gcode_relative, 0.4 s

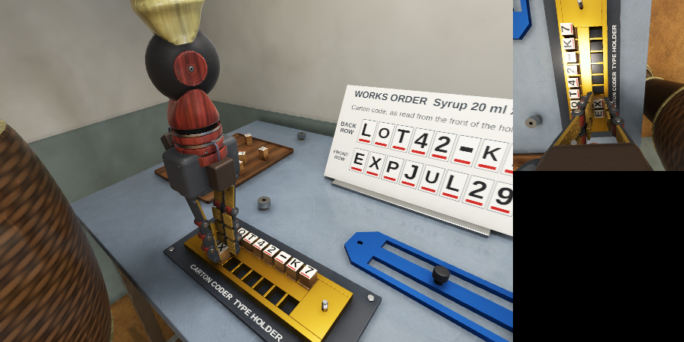R 267 -258 50, 0 0 -100, -92 40 0, 19. Base. Camera -24 -451 370, 81 33 -49, 32 -94 -9

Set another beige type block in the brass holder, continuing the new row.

G91 G1 X-0.6 Y-0.5 Z1.0 A0.1 B0.1 C0.0 S30.3
